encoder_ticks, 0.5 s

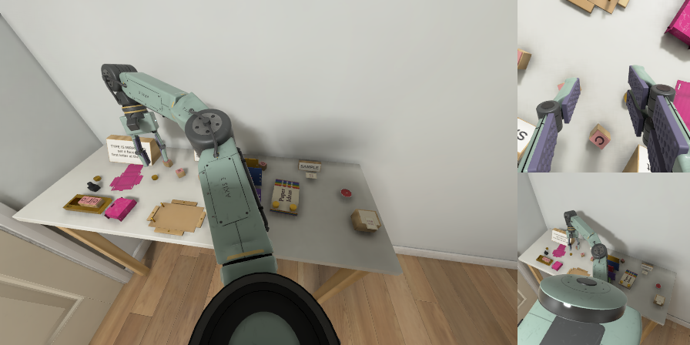R joints -16 106 -95 47 -62 113 -137, 669 395 112, -30 -13 -94, -40 92 0, 48. Torso joints 571. Base. Camera 237 6 503, 70 5 -71, 7 -100 0
1869,3255,973,2578,1342,3329,484,48,571,0,0,2048

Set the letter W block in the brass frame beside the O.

1919,3250,972,2639,1256,3306,237,48,572,0,0,2048
